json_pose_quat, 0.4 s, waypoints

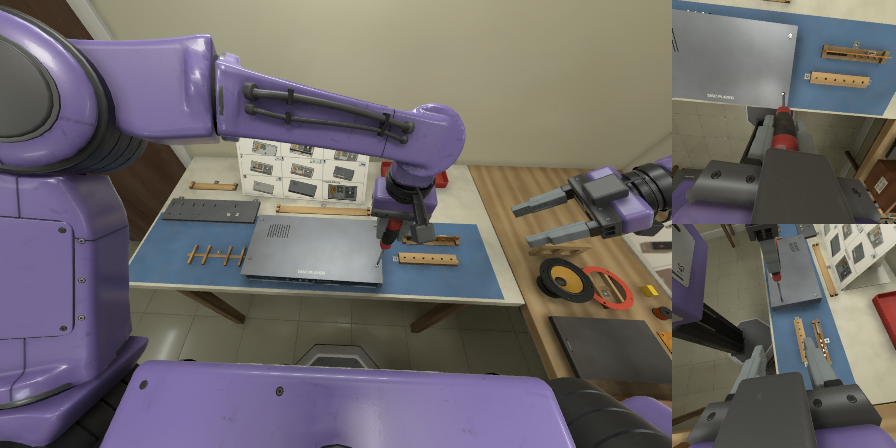R 362 -333 258, 2 71 -71, 100 -3 0, 55. L 369 -97 211, 0 0 -100, -10 -99 0, 30. Base. Head 2 55. Camera 122 2 589, 57 2 -82, 4 -100 0
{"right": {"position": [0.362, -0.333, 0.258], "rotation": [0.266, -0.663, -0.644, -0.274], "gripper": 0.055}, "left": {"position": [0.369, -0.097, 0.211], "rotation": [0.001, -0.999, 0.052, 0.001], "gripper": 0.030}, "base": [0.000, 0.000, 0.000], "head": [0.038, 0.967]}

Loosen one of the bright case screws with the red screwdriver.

{"right": {"position": [0.362, -0.332, 0.258]}, "left": {"position": [0.366, -0.098, 0.210], "rotation": [0.001, -0.797, 0.604, 0.001], "gripper": 0.000}}
